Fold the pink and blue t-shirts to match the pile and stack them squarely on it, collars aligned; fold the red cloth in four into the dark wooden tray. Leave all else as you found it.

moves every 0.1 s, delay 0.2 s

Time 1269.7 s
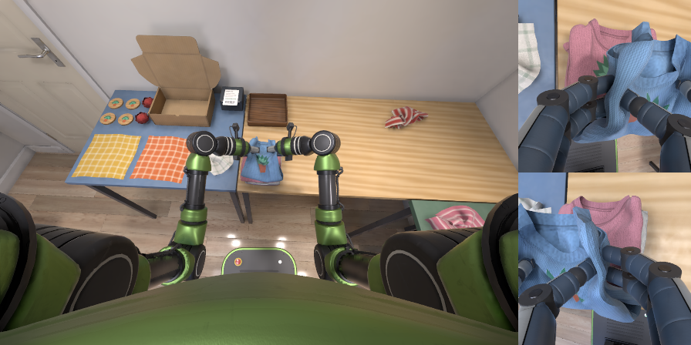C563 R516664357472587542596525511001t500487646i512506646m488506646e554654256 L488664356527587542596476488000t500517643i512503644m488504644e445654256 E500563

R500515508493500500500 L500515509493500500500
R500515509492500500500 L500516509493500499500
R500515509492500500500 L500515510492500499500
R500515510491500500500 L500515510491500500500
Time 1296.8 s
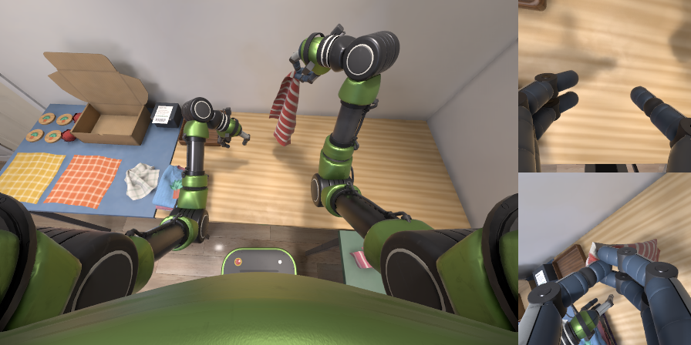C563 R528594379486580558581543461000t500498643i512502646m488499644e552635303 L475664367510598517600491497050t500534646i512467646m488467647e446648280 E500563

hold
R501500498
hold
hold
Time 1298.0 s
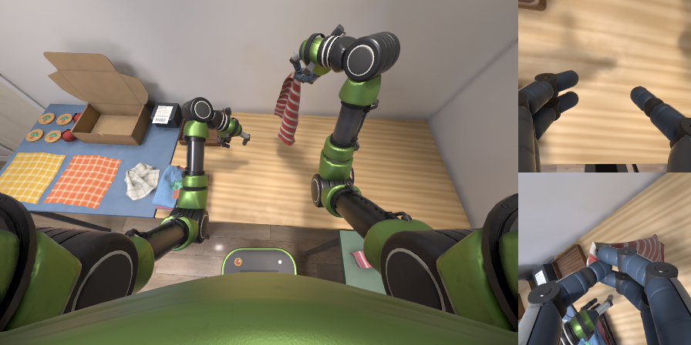C563 R529594379485580558581543461000t500498643i512502646m488499644e552635303 L475664367510598517600491497050t500534646i512467646m488467647e446648280 E500563

hold
hold
hold
hold
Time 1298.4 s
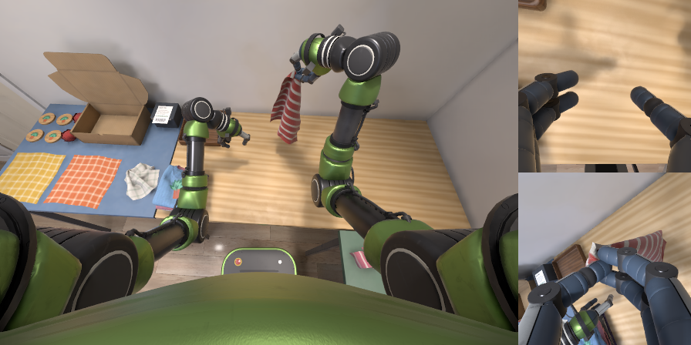C563 R529594379485580558581543461000t500498643i512502646m488499644e552635303 L475664367510598517600491497050t500534646i512467646m488467647e446648280 E500563

hold
hold
hold
hold
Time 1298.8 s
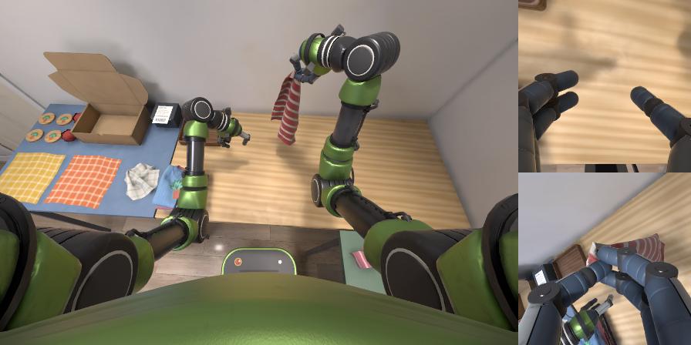C563 R529594379485580558581543461000t500498643i512502646m488499644e552635303 L475664367510598517600491497050t500534646i512467646m488467647e446648280 E500563

hold
hold
hold
hold
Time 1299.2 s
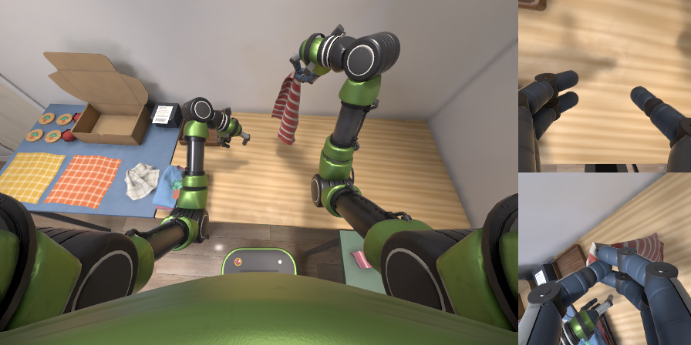C563 R529594379485580558581543461000t500498643i512502646m488499644e552635303 L475664367510598517600491497050t500534646i512467646m488467647e446648280 E500563

hold
hold
hold
hold
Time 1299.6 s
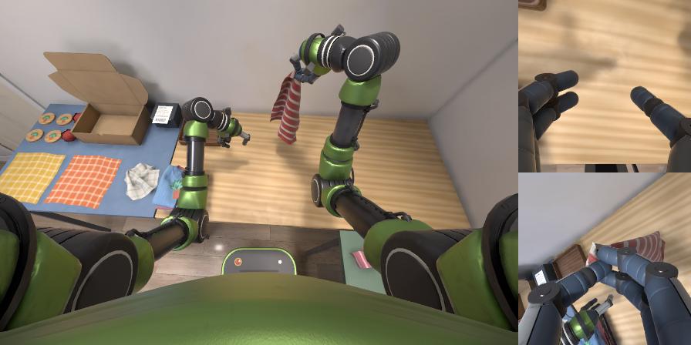C563 R529594379485580558581543461000t500498643i512502646m488499644e552635303 L475664367510598517600491497050t500534646i512467646m488467647e446648280 E500563

hold
hold
hold
hold
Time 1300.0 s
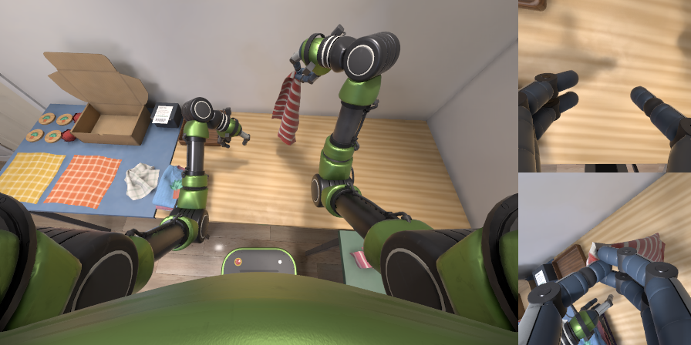C563 R529594379485580558581543461000t500498643i512502646m488499644e552635303 L475664367510598517600491497050t500534646i512467646m488467647e446648280 E500563

hold
hold
hold
hold
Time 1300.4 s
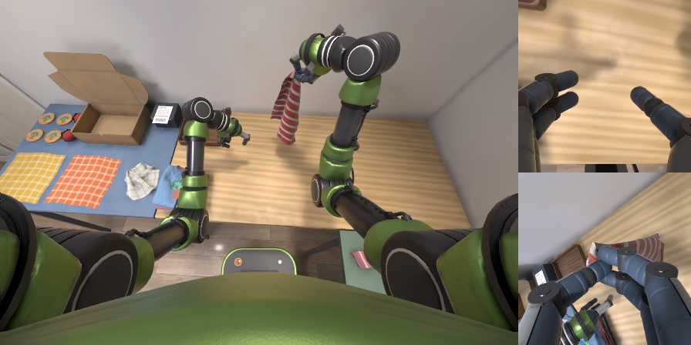C563 R529594379485580558581543461000t500498643i512502646m488499644e552635303 L475664367510598517600491497050t500534646i512467646m488467647e446648280 E500563

hold
hold
hold
hold
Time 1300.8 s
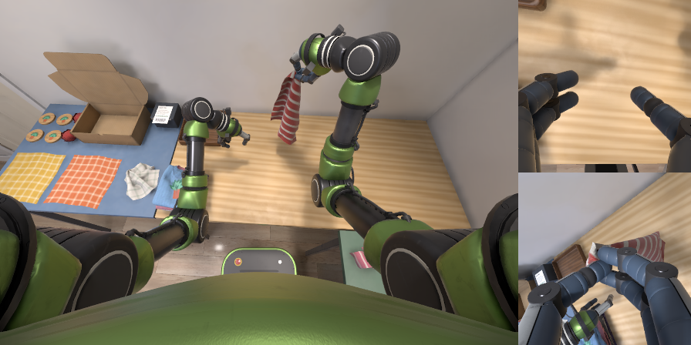C563 R529594379485580558581543461000t500498643i512502646m488499644e552635303 L475664367510598517600491497050t500534646i512467646m488467647e446648280 E500563

hold
L500496501500498498500t500503500i500496500m500497500
L500492504499496495500t500510500i500490500m500490500
L501487509498493490500
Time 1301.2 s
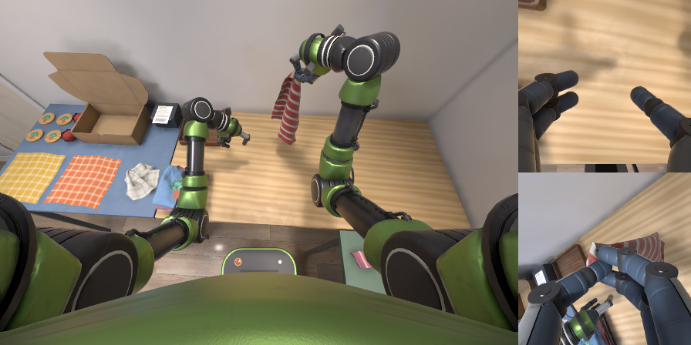C563 R529594379485580558581543461000t500498643i512502646m488499644e552635303 L475664367510598517600491497050t500534646i512467646m488467647e446648280 E500563

R500499499 L502484512497491487500
L502482514497490485500
L502481514497489484500
L503481514497489483500
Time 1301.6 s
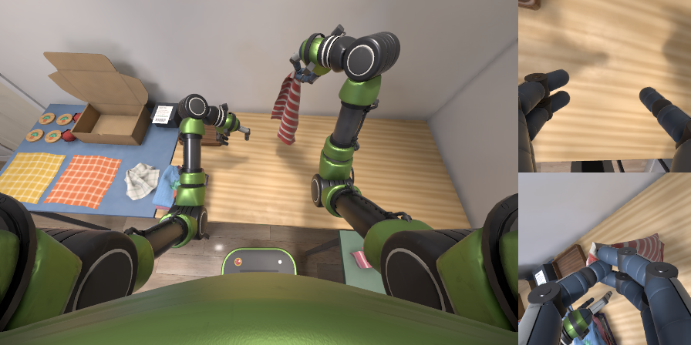C563 R529594379485580558581543461000t500498643i512502646m488499644e552635303 L476660370519597516598480505069t500544646i512458646m488458647e445647282 E500563

L504482513497489483500
L505483513497488484500
L505484513497488484500
L505485512497488484500
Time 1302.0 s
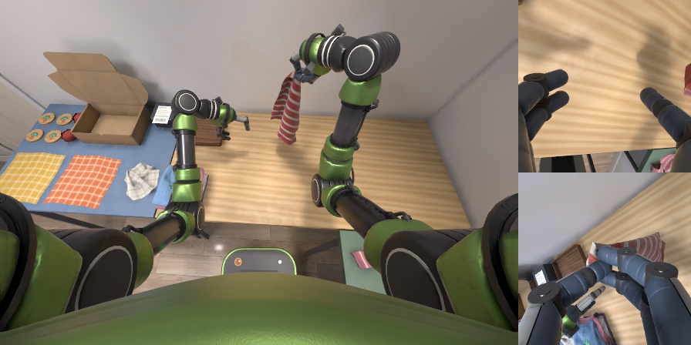C563 R529594379485580558581543461000t500498643i512502646m488499644e552635303 L477654374534593515591463518070t500544646i512457646m488457647e443646284 E500563

L506486512496489484500
L507487511495490484500
L507487511493492484500
L508488511491492484500
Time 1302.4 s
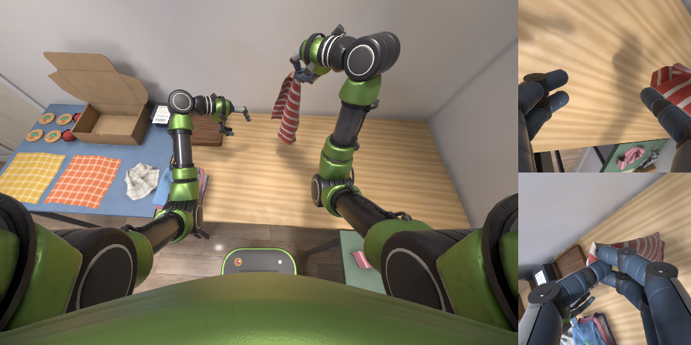C563 R529594379485580558581543461000t500498643i512502646m488499644e552635303 L479650379548586517580449531070t500544646i512457646m488457647e442646285 E500563

L508489511490493484500
L509489511490493484500
L509489510490493484500
L510489510490493484500
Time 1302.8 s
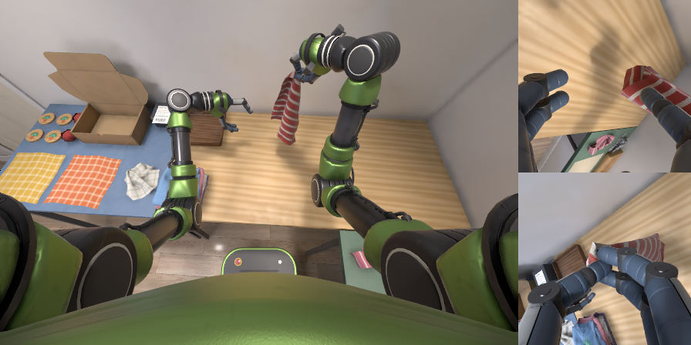C563 R529594379485580558581543461000t500498643i512502646m488499644e552635303 L482646383561578513567440543070t500544646i512457646m488457647e441645287 E500563

L511490510490492484500
L512492510490492484500
L512492509490492484500
L513493508490493484500
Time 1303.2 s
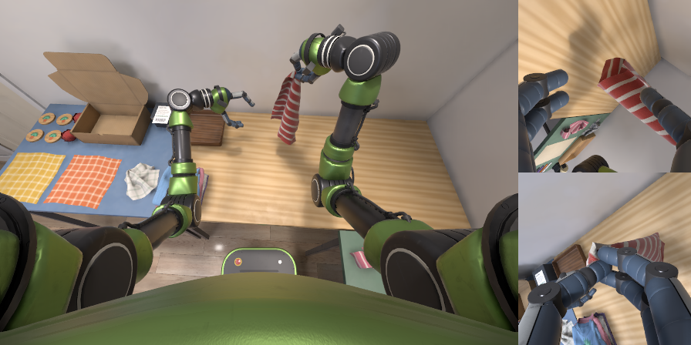C563 R529594379486580558581543461000t500498643i512502646m488499644e552635303 L485642386573567511552435555070t500544646i512457646m488457647e441644289 E500563

L513493508491493485500
L511495507492494487500
L509496505494495490500
L505497502496497493500
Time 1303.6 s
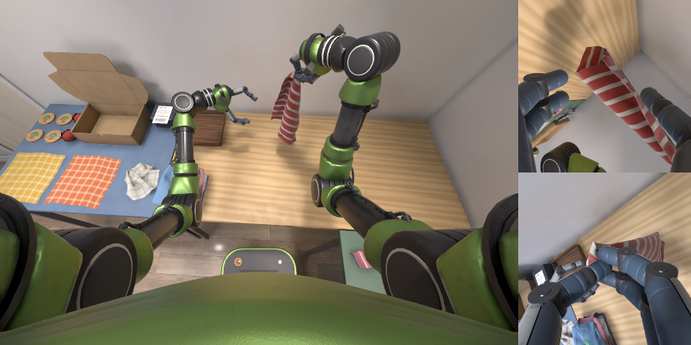C563 R529594379486580558581543461000t500498643i512502646m488499644e552635303 L490640389583555510536434566070t500544646i512457646m488457647e441644289 E500563

L503498500
hold
hold
hold
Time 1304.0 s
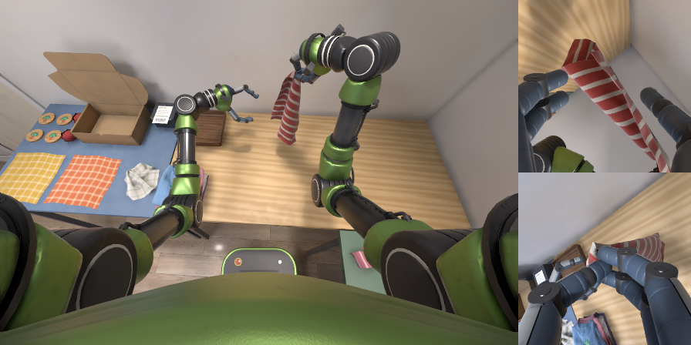C563 R529594379485580558581543461000t500498643i512502646m488499644e552635303 L491639391587549510529434570070t500544646i512457646m488457647e442644288 E500563

hold
L504502500498500499500t500495500i500505500m500505500
L507505501496499497500t500488500i500512500m500512500
L513510502493499495500t500488500m500512500
L517513502491499492500t500493499i500506500m500506500
L521515502489500491500t500498500i500502500m500502500
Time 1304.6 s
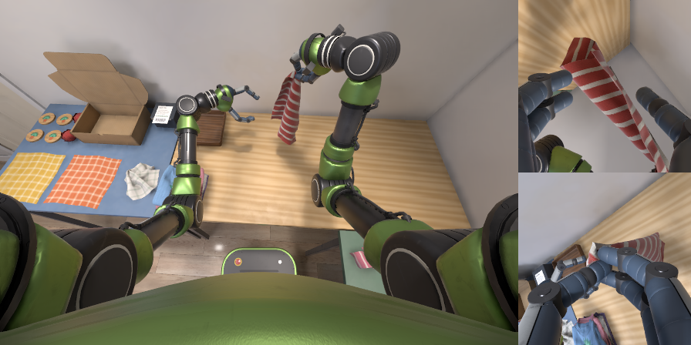C563 R529594379486580558581543461000t500498643i512502646m488499644e552635303 L493640391588547510527436572056t500537646i512464646m488464647e442644288 E500563

L522515502488500490500t500492498i500506499m500506499
L523514502488499491500t500483495i500513497m500513497
L523513502490499492500t500496500i500503500m500503500
L523511501492499494500t500506502i500497501m500497501
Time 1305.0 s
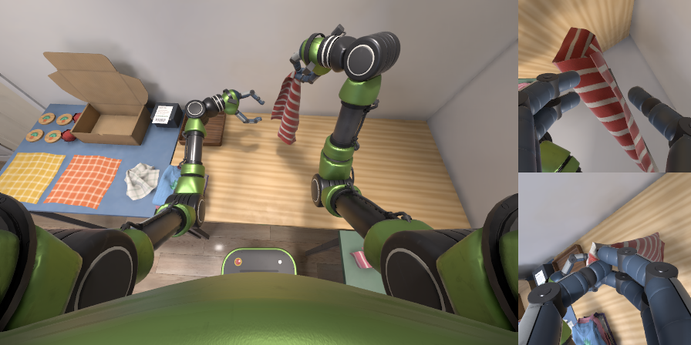C563 R529594379486580558581543461000t500498643i512502646m488499644e552635303 L499645392592539504521442579042t500529645i512470646m488470646e444644289 E500563

L524510500494500496500t500510503
L524510499495499497500
L524509499496499498500
L522507498496499498500
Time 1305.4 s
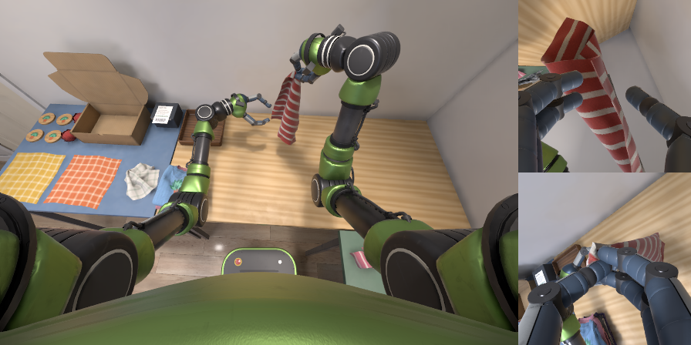C563 R529594379486580558581543461000t500498643i512502646m488499644e552635303 L507649393594533502517449584043t500530645i512471646m488471647e446643290 E500563

L517505498
L511503498
hold
hold
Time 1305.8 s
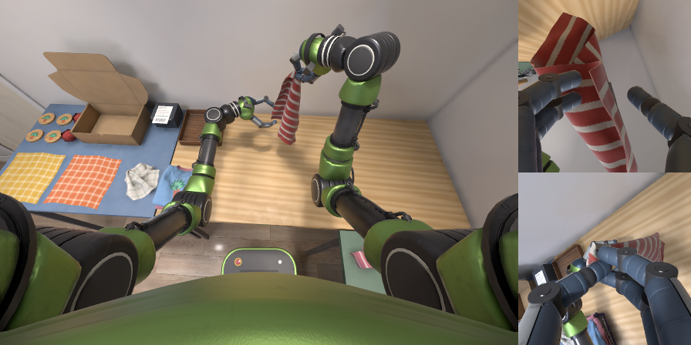C563 R529594379485580558581543461000t500498643i512502646m488499644e552635303 L514651392595531501515452586044t500531645i512470646m488470647e449643290 E500563

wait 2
Lt500495500i500505500m500505500
hold
Lt500495500m500505500
Lt500495500i500505500m500505500
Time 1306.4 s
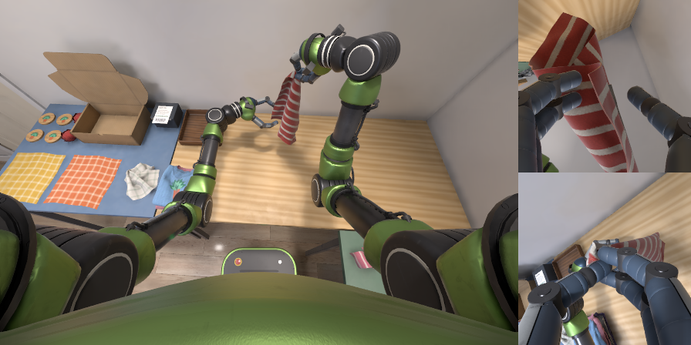C563 R529594379485580558581543461000t500498643i512502646m488499644e552635303 L514652392595531501515452587043t500531645i512470646m488470647e449643290 E500563

Lt500495500i500505500m500505500
Lt500495500m500505500
Lt500495500i500505500m500505500
Lt500495500i500504500m500505500
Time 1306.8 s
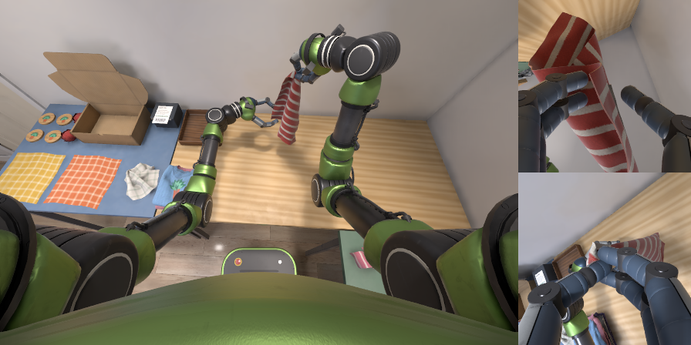C563 R529594379485580558581543461000t500498643i512502646m488499644e552635303 L514652392595531501515452587030t500524645i512477646m488477647e449643290 E500563

Lt500495500i500504500m500505500
Lt500495500i500505500m500505500
Lt500495500m500505500
Lt500495500i500504500m500505500
